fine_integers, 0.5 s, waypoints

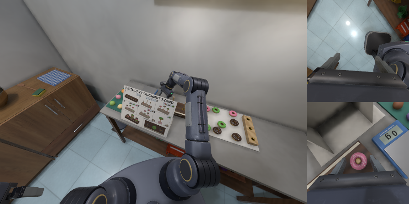R 600 -243 882, -13 48 -87, 97 26 0, 73. L 142 401 1086, 0 0 -100, 0 -100 0, 110. Base. Camera 47 -20 1531, 63 -17 -76, -26 -96 0
60039,-24252,88159,-16405,-21368,-4374,7300,14161,40113,108591,-31405,-2,37,11000,0,0,0

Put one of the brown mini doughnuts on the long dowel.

54450,-29399,98039,-16741,-21151,-4438,7300,14134,40123,108593,-31405,-2,17,11000,-2,7,4
